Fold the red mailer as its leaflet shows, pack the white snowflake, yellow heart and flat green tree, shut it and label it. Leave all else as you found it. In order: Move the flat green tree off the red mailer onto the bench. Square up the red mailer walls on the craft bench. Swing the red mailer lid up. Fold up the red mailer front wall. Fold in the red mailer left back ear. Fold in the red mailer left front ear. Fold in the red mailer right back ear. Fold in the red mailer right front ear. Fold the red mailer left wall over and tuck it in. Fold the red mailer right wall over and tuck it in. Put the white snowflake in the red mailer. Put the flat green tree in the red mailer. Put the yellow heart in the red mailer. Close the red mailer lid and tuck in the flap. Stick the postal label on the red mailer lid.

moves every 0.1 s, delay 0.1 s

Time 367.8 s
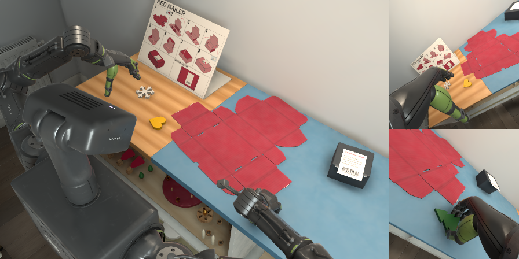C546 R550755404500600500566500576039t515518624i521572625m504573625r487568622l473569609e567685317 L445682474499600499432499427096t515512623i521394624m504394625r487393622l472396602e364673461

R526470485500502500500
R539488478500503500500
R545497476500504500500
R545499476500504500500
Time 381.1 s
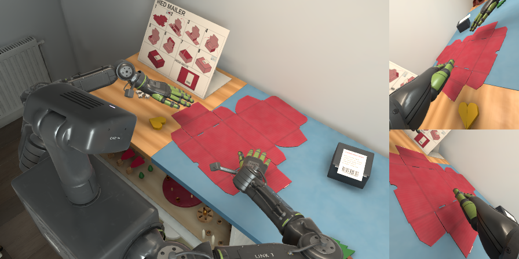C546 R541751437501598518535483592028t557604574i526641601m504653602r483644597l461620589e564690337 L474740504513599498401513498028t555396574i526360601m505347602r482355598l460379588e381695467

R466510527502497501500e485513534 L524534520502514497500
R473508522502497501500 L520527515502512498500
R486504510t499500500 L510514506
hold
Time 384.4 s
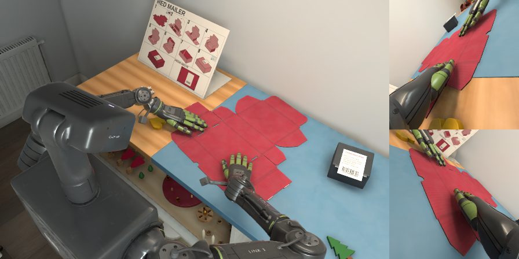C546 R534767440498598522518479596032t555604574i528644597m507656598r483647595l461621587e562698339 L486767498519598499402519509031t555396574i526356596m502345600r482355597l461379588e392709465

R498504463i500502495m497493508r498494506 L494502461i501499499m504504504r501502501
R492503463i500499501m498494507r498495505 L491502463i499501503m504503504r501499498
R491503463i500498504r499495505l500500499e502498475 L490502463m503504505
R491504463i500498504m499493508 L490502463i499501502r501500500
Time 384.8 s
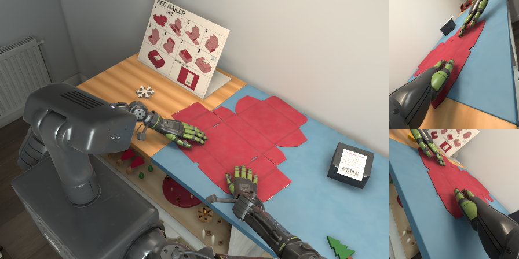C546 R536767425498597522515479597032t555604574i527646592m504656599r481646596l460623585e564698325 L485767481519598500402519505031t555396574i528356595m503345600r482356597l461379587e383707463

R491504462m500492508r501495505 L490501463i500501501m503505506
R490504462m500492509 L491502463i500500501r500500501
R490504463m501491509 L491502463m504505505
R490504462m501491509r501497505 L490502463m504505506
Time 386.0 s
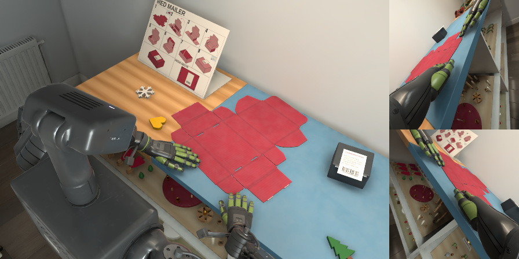C546 R529766399497598522516479596029t555604574i527644596m504651604r482643600l460623585e562697302 L479766455519598499402519505028t555396574i527358599m506347602r483354597l460376584e373705460

R522475519492510498500m500502498r500502497 L506477530502494505500m499498498e510491509
R529487525490513496500m500507494r500503497 L508490539503492505500m497495495e515496509
R532490528490514496500m500507493 L509494543503491505500m496495494
R532492528490514496500m500505495r500501499 L509494543503491506500
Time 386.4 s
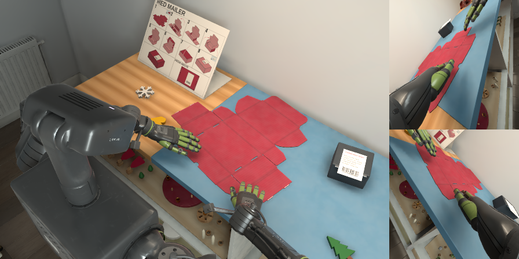C546 R539757406502599510529489595028t555604574i527644596m505649607r482644598l460623585e566689313 L481757468512599503401512497027t555396574i526359600m507350605r483355597l460377585e376701463

R531492529491514496500 L510494542503491506500m499499498
R531492529491513496500e498491542 L510494541503491505500m500499499
R531492530491513496500e495491544 L510494541504491505500
R531495530491513495500e492494544 L511494541504491505500
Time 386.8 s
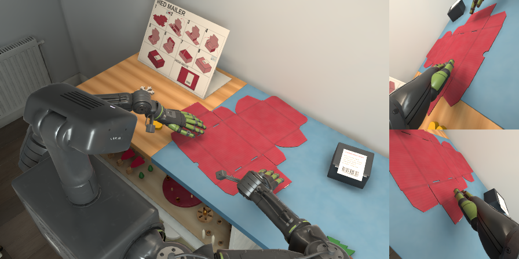C546 R553754419508600494548501588030t555604574i527644596m505654602r482644598l460623585e566685330 L485755487503600508401504484028t555396574i526359600m504347602r483355597l460377585e386702466

R530502528492512496500e489499542 L511495541504491505500
R523505521495508497500e490502531 L511495541503491505500
R511502509498504498500 L512495541503491505500
R503500500 L513498538504491505500
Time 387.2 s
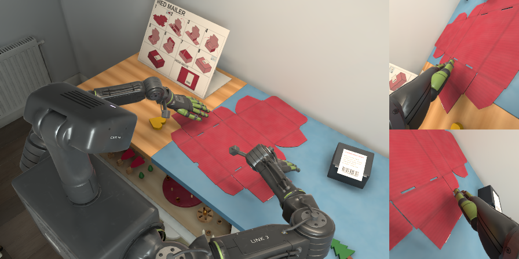C546 R566754431510598480563509578030t555604574i527644596m505654602r482645597l460623585e562683347 L490753507493599512405497470029t555396574i526359600m504347602r483355597l460377585e398702469

L514503536504492505500
L511506528503494504500
R500500499 L505504513
hold
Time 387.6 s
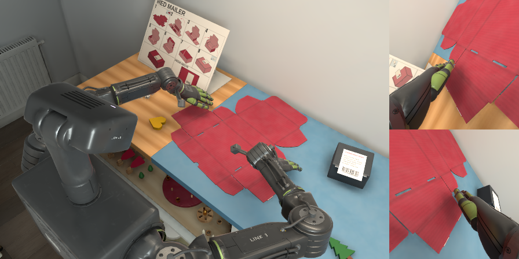C546 R567754431511597480563509577030t555604574i527644596m505654602r482645597l460623585e562684348 L495755523484598514409491459029t555396574i526359600m504347602r483355597l460377585e414701470

hold
hold
hold
hold
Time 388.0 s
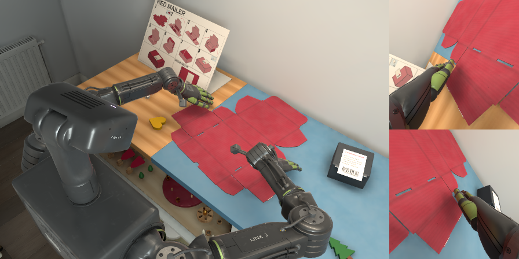C546 R566754432511597480563508577030t555604574i527644596m505654602r482645597l460623585e562684348 L495755524484598515409492458029t555396574i526359600m504347602r483355597l460377585e415701470

R500500499
hold
R500499499 L500498499
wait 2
R500505499 L499505498
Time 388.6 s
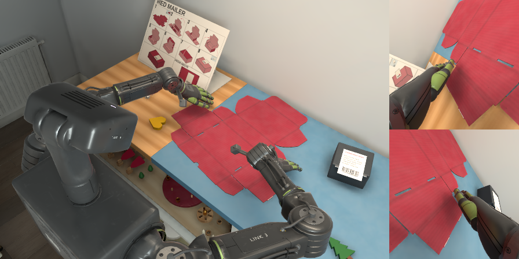C546 R567754432511597480563508577030t555604574i527644596m505654602r482645597l460623585e562684348 L495755524484598515409492458029t555396574i526359600m504347602r483355597l460377585e415701470

R500511498 L498511498
R499514497 L498514498
R498512497 L498513498
R493507496 L498507495
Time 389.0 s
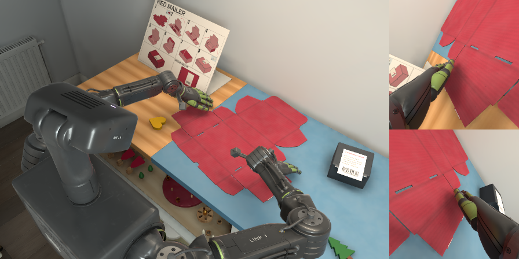C546 R567759431511597480563509577030t555604574i527644596m505654602r482645597l460623585e562686348 L495760524484598515409492458029t555396574i526359600m504347602r483355597l460377585e415703469

R488502495m500500499 L497503491
R491501496i500499501m500498502 L497502489
R498500496m501498502 L497501488i502499498
R508500490500497501500m501498503 L498501479499498501500i503499497m501501501
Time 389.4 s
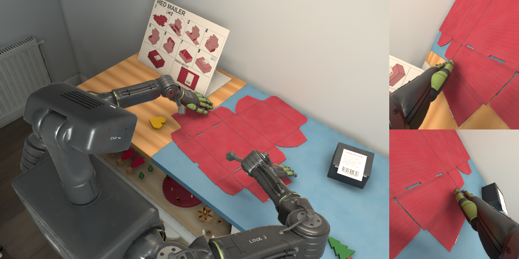C546 R563761430512597481564508577031t555604574i527645595m504655600r482645597l460623585e561688348 L494761521485598516409493458030t555396574i525357598m504346601r483355597l460377585e413704469

R516500482500495501500i500498502m501497504 L501501469499496501500i503499497
R520500477499495500500e508494476 L503500463500495502500i504499497m501501502
R520500476499495500500i499498502e507493478 L504500462500495502500i504499497
R516500475499496501500i499498502m499497504 L502501463499496501500i504499496e497503499
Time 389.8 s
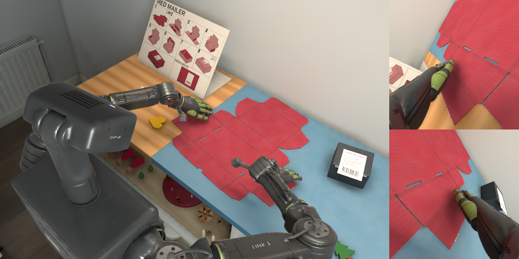C546 R569760424513597482558507581031t556604574i527644596m506655600r482645597l460623585e564686341 L494761510484598515412493453030t555396574i525357598m504346601r483355597l460377585e408706468

R509500475499497501500i499498503m498497503 L498501464499497501500m501502502
R502500473m498497503 L494501465i504499495
R497501472499499501500m498498502 L492501467499499502500i503498495
R494501471499499501500i500498502m499497503 L491500467499499502500i502500499m501501502
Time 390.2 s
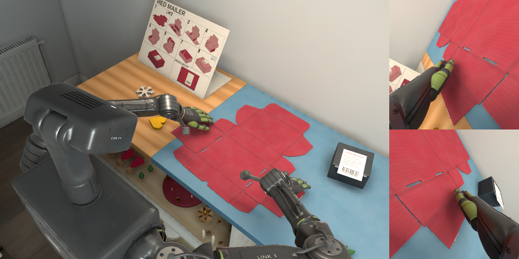C546 R573760414514597483554507584030t555604574i526644597m504654601r482645597l460623585e566685329 L494761495484598514415493448031t555396574i528355593m504346601r483355597l460377585e405708467

R494501471i500498502 L490500468499499501500i500501502m502502503
R494501470499499500500i500498502m500496504 L490501468i497502505m502502503
R495501470 L491501468499499501500m502504504
R495501471499499501500m501497504 L491501468i497502505m503505505
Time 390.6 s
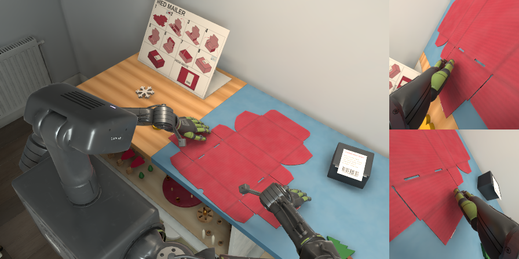C546 R571760402514597483552507585030t555604574i527643597m503653602r482645597l460623585e567684318 L490761482484598514416493447032t555396574i529355593m503345600r483355597l460377585e401710466

R494501472m501497504 L491501468500499502500
R494501472499499501500m501497503e497495478 L491501468m504504503
R495501473 L491502470499499502500i500501501m504504504
R496501482 L494502480i501502502
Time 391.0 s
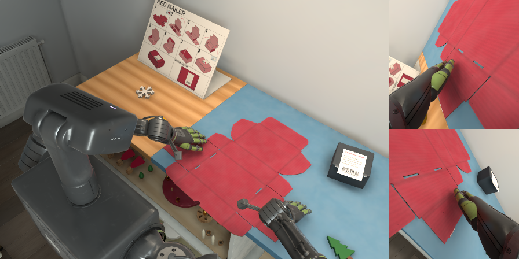C546 R569760390515598484551507586030t555604574i527643597m504654602r482645597l460623585e566683306 L487761468483598514417494445031t555396574i526355595m503346600r483355597l460377585e399712465

Rm501497504 Lm504502503
Rm501496505
Rm501496504 Li501503503m504504505
L498502498i502504504
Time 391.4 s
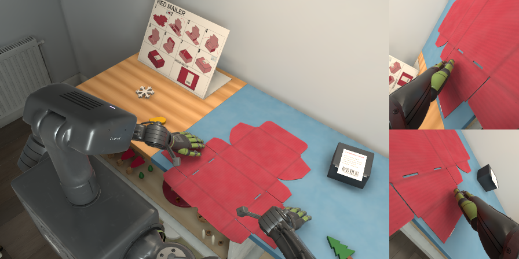C546 R568760386515598484551507586030t555604574i527643597m504653602r482645597l460623585e565682302 L486761464483598514418494444031t555396574i526355595m504345600r483355597l460377585e399713464

R502501497498498501500m501497503 L497502492499500502500m504505506
R503501496498496501500m501496504 L494502486499498502500i502504504m504506506
R504501496499496501500m501497504 L493502484498497502500i502504505m504506507e503502500
R503498496499497501500i500499502m501496505 L493500485498498502500m503506507
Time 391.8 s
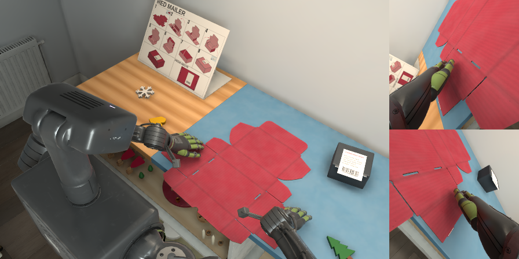C546 R569760386515598484548507588030t555604574i527643597m504653602r482645597l460623585e565682301 L485761461483598513419494442031t555396574i526356596m505345600r483355597l460377585e399714463

R498484498499497501500 L495485495498502501500i501504505m503506507
R491471501501497502500m500497504 L496470505498506499500i501503504
R479476506505495503500i500500499m499501499 L497472517498511496500i500499499m499501501
R467492509508492504500m499503496 L496484523497515495500i499497497m497497496
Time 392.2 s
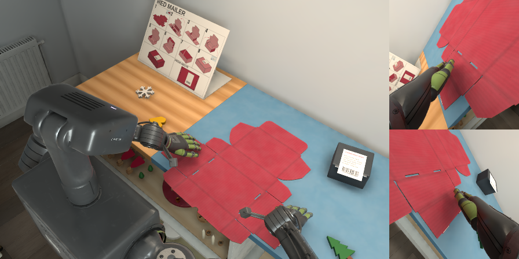C546 R569754385514598486543507590028t555604574i527643599m505650606r482645597l460623585e564680298 L483754459484598512418494444026t555396574i528360601m508351607r483355597l460377585e398711465

R463501511510491505500i500500499m499503496 L496492526497516494500i499497497m497496495
R462503512511491506500i500499500e499506500 L498495527497516493500
R463504512510491506500i500499500e501504503 L499497526497516492500
R463504513510490505500i500504495e501508505 L500497527498516492500
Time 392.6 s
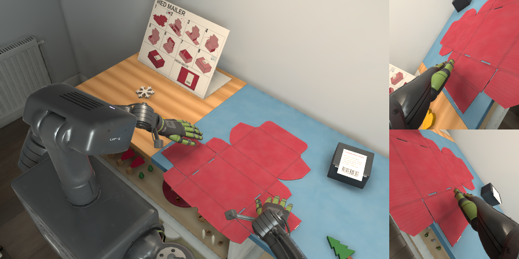C546 R553753391508600501531497595028t555604574i526640602m504653602r482645597l460623585e563682296 L483750470495599510406499465029t555396574i527356597m505347602r483355597l460377585e386703466

R463504513510490505500 L501497527498516493500
R464506513510491505500 L502497527498515493500
R464513514507494504500 L503498527497515492500
R467518514504497503500i501503496 L504498527497516492500
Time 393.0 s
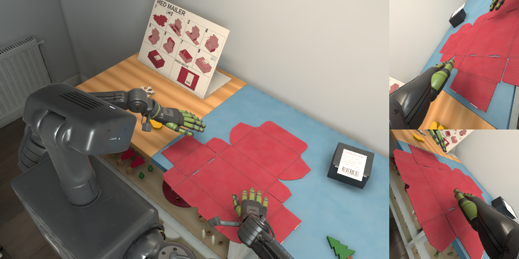C546 R537755397499599516517484597028t555604574i526640601m504653602r482645597l460623585e564687299 L484750482508600505401509488030t555396574i527356597m505347602r483355597l460377585e381699466

R480512509i500499500 L506498527498516493500
R494503502i501503496 L506498523498515493500
R499499499 L504497513499510495500
hold
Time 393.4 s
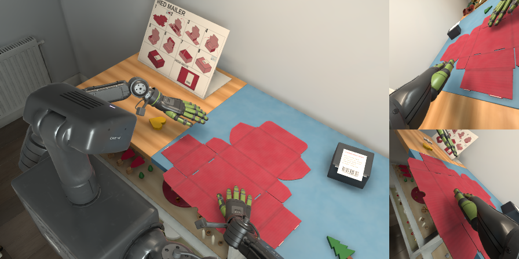C546 R527761402496598520515481597027t555604574i526639603m504653602r482645597l460623585e564694305 L487749494520598497403520510030t555396574i527356597m505347602r483355597l460377585e387701467

Le500497501
Ri500499500
Ri500503496
hold
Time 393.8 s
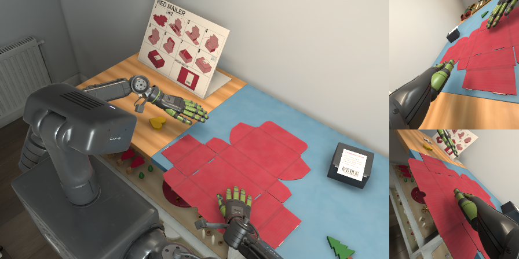C546 R527761401496598520515481597028t555604574i527640601m504653602r482645597l460623585e563694305 L487749495521598497403521514030t555396574i527356597m505347602r483355597l460377585e388701468

hold
hold
L499500499
Ri500499500
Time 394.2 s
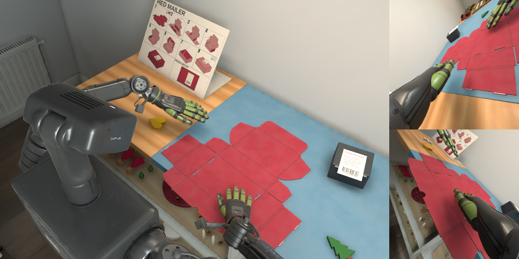C546 R527761401496598520515481597028t555604574i526641600m504653602r482645597l460623585e564694305 L487749495521598497403521514030t555396574i527356597m505347602r483355597l460377585e388701467

Ri500503496
hold
hold
R502514501505500495500 L514498517500502500500
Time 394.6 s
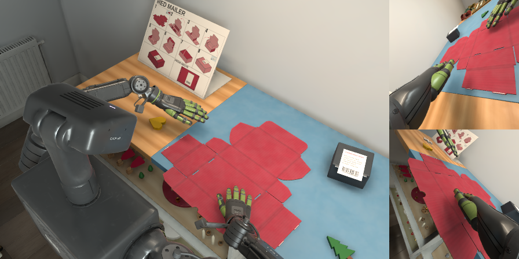C546 R527761401496598520515481597028t555604574i526641601m504653602r482645597l460623585e564694305 L487749495521598497403521513030t555396574i527356597m505347602r483355597l460377585e388701467

R503528502511500490500i500499500 L528499534500504499500
R504526503512500489500i501502497 L535508533500503497500
R505516503512500489500i501503496 L535518525500501495500
R505513503512500489500i501503496 L533527514499498492500
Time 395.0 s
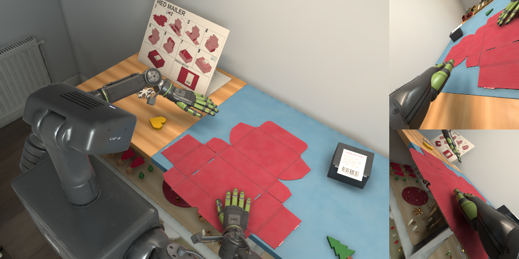C546 R529769403509594534511465593029t555604574i527641600m504653602r482645597l460623585e560704303 L499752507524597495405524517030t555396574i527356597m505347602r483355597l460377585e406704469

R504512504512500488500i500502496e489520497 L530532506499496490500
R505508505511501488500 L518522502500497493500
R505506504511501489500t502499501i499502496 L505508500
R506505505510501488500i499501499
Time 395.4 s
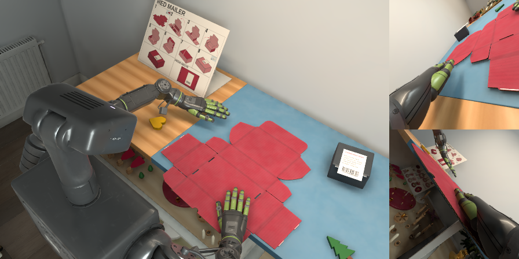C546 R531772406523583551504446584028t555605572i527642599m504653602r482645597l460623585e555712300 L510762510535594494407535514030t555396574i527356597m505347602r483355597l460377585e423710465

R506504505510501487500t501498503i500500499
R507503506511501487500t500499503i501502497
R507503506510501488500t500498504
R506503504506501492500i501502497
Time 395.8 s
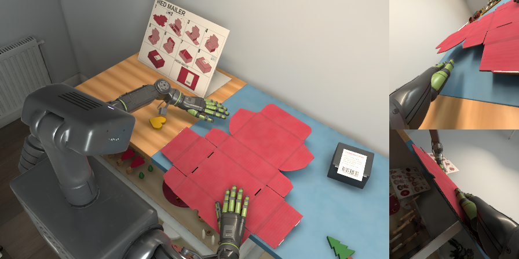C546 R533771408535567565494432573027t554605573i526641600m504653602r482645597l460623585e551718299 L510762510535594495407535514030t555396574i527356597m505347602r483355597l460377585e423710465

R506504503t502497504i501502496
Ri500500499
Rt503497504
Ri500500499 L501500500
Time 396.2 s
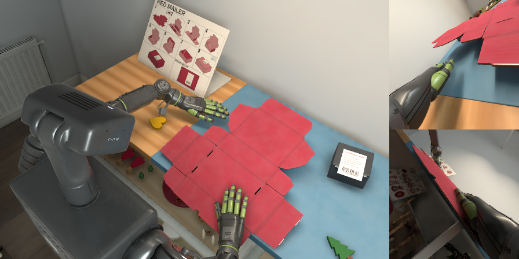C546 R533770408538563568491429570027t554605574i527640601m504653602r482645597l460623585e550720299 L510762510535594495407535514030t555396574i527356597m505347602r483355597l460377585e423710465

Rt503497503i500504495
Rt503496504i501505494
Rt504497503i501505493 L503500498
Ri500503496 L514501489500502500500
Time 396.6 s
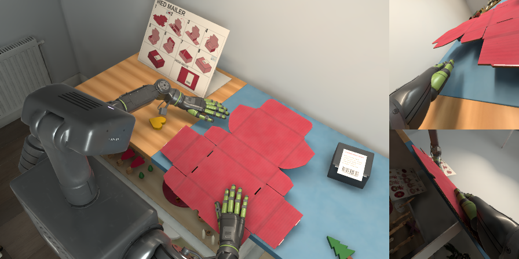C546 R533770408537563568491429570028t555604574i527641600m504653602r482645597l460623585e550720299 L510762510535594495407535513030t555396574i527356597m505347602r483355597l460377585e423710465

Ri500500499 L524503480500504499500
Rt504496504 L529503477499504499500
Rt503496504i500500499 L529503477499503499500
Rt503496504i500504495 L529503477500503499500e516501495
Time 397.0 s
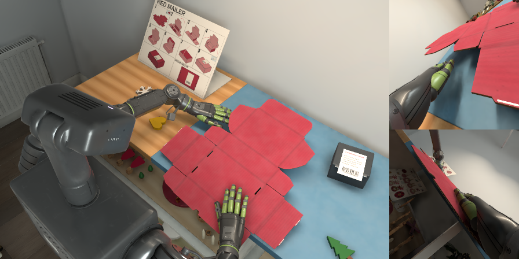C546 R533770408537563568491429570027t555604574i526640602m504653602r482645597l460623585e550719299 L520763501535593493408536518030t555396574i527356597m505347602r483355597l460377585e429711463

Rt503496504 L528503476500504499500e518500494
L529503476500504499500
L528503477500504499500
L528503476499504499500
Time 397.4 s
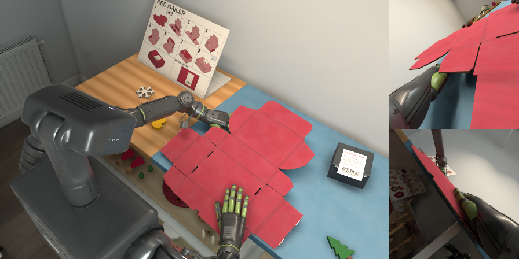C546 R533770408537563568491429570029t557603574i526641600m504653602r482645597l460623585e550719299 L533765490536593491410537523030t555396574i527356597m505347602r483355597l460377585e437712459

R503507501497502499500t501497504 L526502479499503499500
R501510499492502503500 L515501488
R499512497488502506500
R497513496486502508500t501497504e506493504
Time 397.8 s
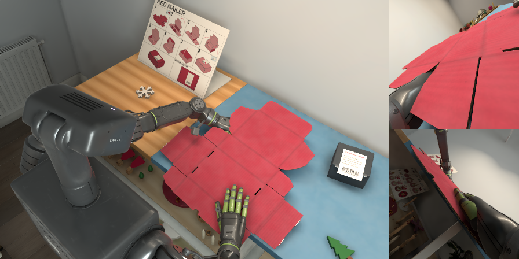C546 R533771408533569564495433574028t556604574i526641600m504653602r482645597l460623585e550719299 L542766483537592489411538526030t555396574i527356597m505347602r483355597l460377585e447711454

R497513495485502509500t501497505i501502497
R497513494485501509500t501497505
R496512494485501509500
R497510493484501509500t502497504i503496504
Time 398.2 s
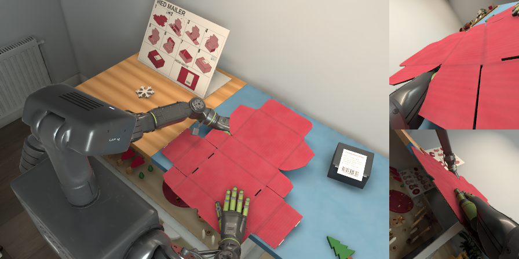C546 R530772406521583552505446584031t555604574i524645595m503655600r482646596l460623585e553714299 L541766483537592489411538526030t555396574i527356597m505347602r483355597l460377585e447711454

R497507492483500509500t503496504i504498501m501497503
R496505492482500510500t504496503i504495504r501499502l500499501
R495503492482500511500i505497501m501497504l500500501
R495500493482500512500t503498502m501495506r500497504
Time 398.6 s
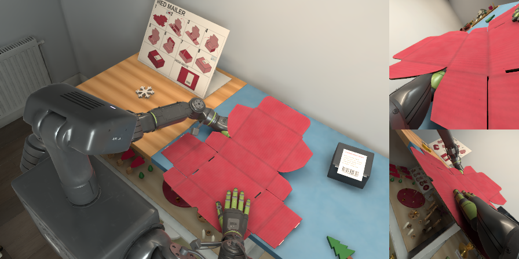C546 R529771403508593537512462592034t556602577i525645595m504656598r483647594l460623585e557708300 L541766483537592488412539526030t555396574i527356597m505347602r483355597l460377585e447711454

R495498494483499511500m501494508e514476518 Lt498499500
R496500495488499507500t502499500i504497501r499496505l500500499e510482515
Rt498503497i502497502m500492510r499495506l500498502 Lt500499500
Rt497503497i501497502m500493509r499494507l500500499 Lt502500500
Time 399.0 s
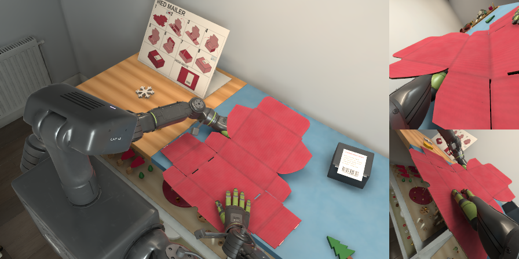C546 R527768402497597525515475596036t559601578i529644593m505658596r483648593l460623585e561700304 L541766483537592488412539526029t554396574i527356597m505347602r483355597l460377585e447711454

Rt497503497i500498503m500491511
Ri499498504m500490512r500493508 L499496499501502500500
Rm501489513r500492509 L497486497501508500500t501501500
Ri498497504m501488513r500492509 L494476494501514501500
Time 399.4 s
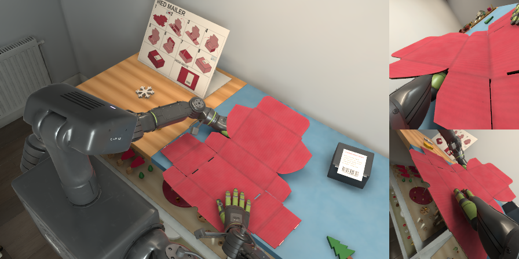C546 R527768402498597525515475596032t555604574i529644594m504657597r482648594l460623585e561700304 L541765483537592487413539529029t556396574i527356597m505347602r483355597l460377585e447711454

Ri498497504r500491510l500500501 L491473491501517502500t499500500
Rm501488512 L488476488502517503500
Ri498498503m501489511r500491509 L485479486503517505500
Ri497499503m501489512r500491509 L482482484503516506500t499499500
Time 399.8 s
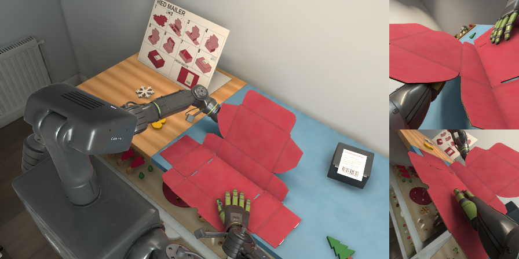C546 R527768402498597526514475596030t555604574i528642597m504655600r482646596l460623585e561700304 L537755479530593481422536551029t554396574i527356597m505347602r483355597l460377585e451703456

Ri497498503m501488512r500491509l500500499 L479486482504515506500
Ri497498503 L476492480505513506500t502500500e477502514
R498509496493501502500i498499501m501488512r500491509l500500499 L473498480506509506500
Rm501488512 L472503480506505506500t507502499
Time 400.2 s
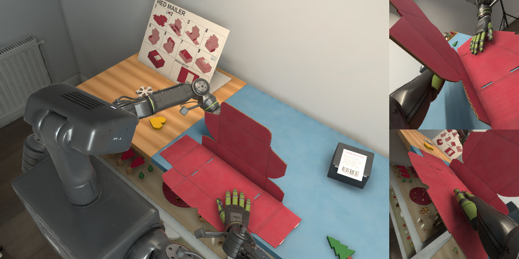C546 R527768402498597526514475596029t555604574i527642598m504654601r482645597l460623585e561700304 L528750471517597483431524568027t550394575i527356597m505347602r483355597l460377585e443703461

Ri498500501l500500501 L473507481506502507500t509503499
Rr500491509 L479508485506501506500t510504499
Ri499500501m501487513 L488505491504501503500t505502500
Ri499497503 L499500499500500500500t505502500
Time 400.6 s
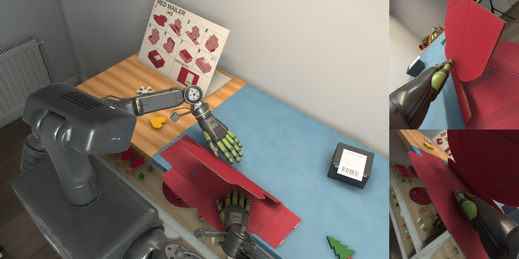C546 R527768402498597525514475596030t555604574i526643598m504654601r482645597l460623585e561700304 L517753464507599492431511572029t555396574i527356597m505347602r483355597l460377585e430705465

Ri499496504l500501499 L514494510495499496500t503501501
Ri500500499 L526490519492498492500
Rm502487513r501492509 L530492522492496491500t501501501
Ri501501497r501492509l500501499 L528498521494493492500t502502501
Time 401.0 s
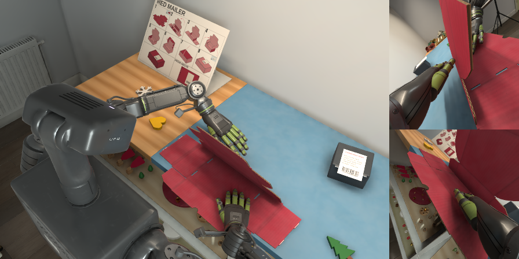C546 R527768403498597526514475596029t555604574i526642599m504654602r482644598l460624584e561700304 L525751469515598484431522569030t558397574i527356597m505347602r483355597l460377585e436705463

Ri501501497 L522504518496490494500t502501501
Ri500501497r501492508 L517509516497488495500t500500501
Ri500501497r500491509 L515511515497486495500t501500500
Ri500501496 L513510512498487495500t497499500
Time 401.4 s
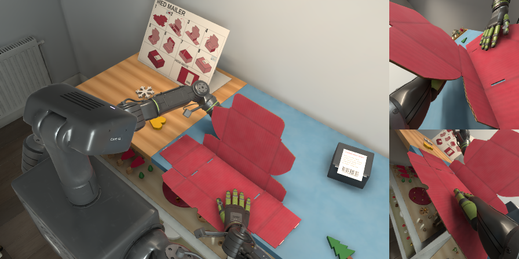C546 R527768402498597526514475596029t555604574i526642599m505654601r483645598l460624584e561700304 L535753477526594480423533555031t559398575i527356597m505347602r483355597l460377585e449702458

R498510495m501486513r500493507 L506506506499493497500t497498499
L501501502
Ri500501500m500486513
Ri500499503r500492508
